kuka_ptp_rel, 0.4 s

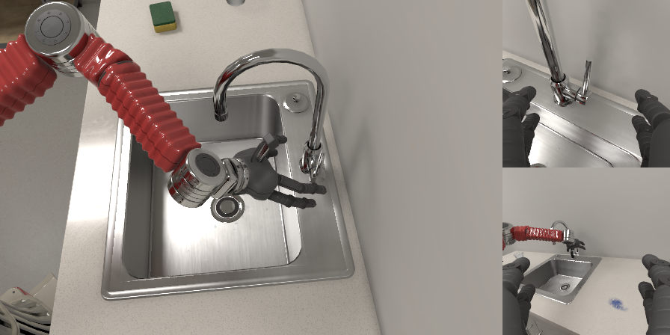R joints 57 30 -25 141 72 -60 115, 384 18 1244, 31 95 -7, 94 -31 -12, 126, tips 18 -74 147, 18 74 147, -18 74 147, -18 -74 147. L joints -22 109 12 96 -132 73 8, 502 728 1043, 28 77 -58, 94 -34 0, 118, tips 18 66 149, 18 -68 149, -18 -68 149, -18 68 149. Torso joints 401. Camera 733 347 1754, -36 40 -85, 77 64 -2

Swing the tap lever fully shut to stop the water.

R: PTP_REL {A1 0.04, A2 0.01, A3 0.04, A4 0.05, A5 0.02, A6 -0.03, A7 0.06}
L: PTP_REL {A1 3.53, A2 0.42, A3 0.93, A4 11.65, A5 -1.61, A6 10.37, A7 5.61}
L: GRIP(126.1)
L: SET_thumb({thumb_x 0.2, thumb_y 1.3, thumb_z -0.6})
